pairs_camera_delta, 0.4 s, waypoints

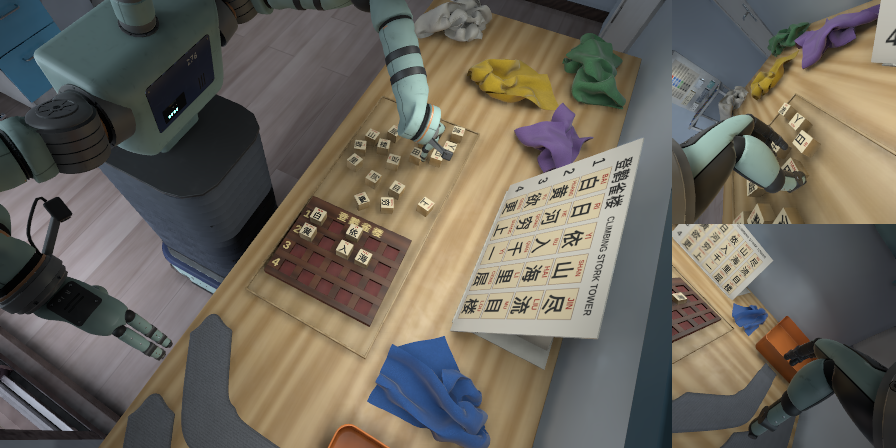R -260 132 496, 1 49 87, 87 42 -24, 81, tips 13 -10 103, 18 89 104, 3 90 105. L 228 -179 950, 0 49 87, -56 73 -41, 23, tips 13 -14 104, 12 -64 106, 6 -36 62. Base. Camera 1580, -1 -48 -87

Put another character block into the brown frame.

R: position x=+0 y=+0 z=+0 thumb thumb_x=+0 thumb_y=+0 thumb_z=+0 index index_x=+0 index_y=+0 index_z=+0 middle middle_x=+0 middle_y=+0 middle_z=+0 | L: position x=+31 y=-16 z=+16 rotation rx=+0.8 ry=-4.2 rz=-8.1 grip=+1 thumb thumb_x=+0 thumb_y=+0 thumb_z=+0 index index_x=+0 index_y=+0 index_z=+0 middle middle_x=+0 middle_y=+0 middle_z=+0 | base forward=+0 left=+0 turn_left=+0.0
